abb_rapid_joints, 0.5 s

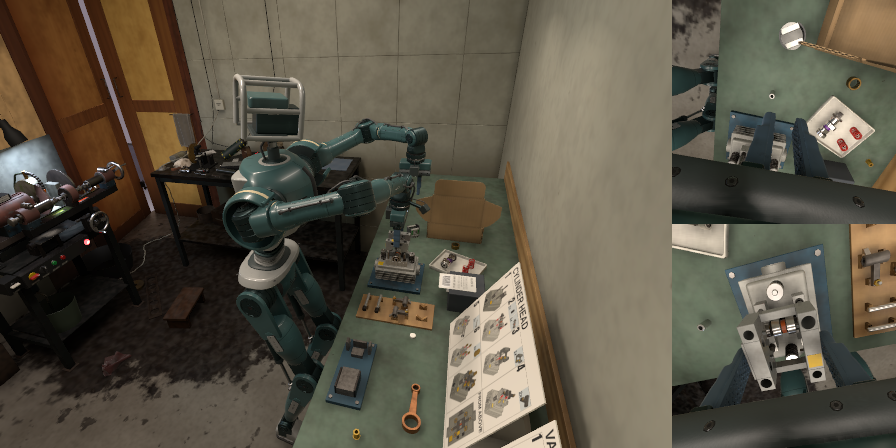R joints 108 0 -109 84 112 -74 79, 419 74 169, -1 1 -100, -2 -100 -1, 70. L joints 106 58 -93 103 101 -98 -45, 447 281 251, 0 -1 -100, 100 -1 0, 20. Torso joints 449. Base. Camera 552 -1034 882, -26 82 -51, 96 27 -6
T_ROB_R: MoveAbsJ [108.2,-0.4,-109.1,84.4,111.7,-73.5,79.4], vmax, fine, tool0;
T_ROB_R: g_MoveTo 70.3;
T_ROB_L: MoveAbsJ [105.6,57.9,-92.7,103.1,100.6,-97.9,-44.7], vmax, fine, tool0;
T_ROB_L: g_MoveTo 19.6;
Set_torso [449.0];
Set_base [0.0,0.0,0.0];

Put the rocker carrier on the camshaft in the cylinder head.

T_ROB_R: MoveAbsJ [107.0,-0.6,-109.9,84.4,110.6,-72.5,79.8], vmax, fine, tool0;
T_ROB_R: g_MoveTo 60.4;
Set_base [0.0,0.1,0.0];
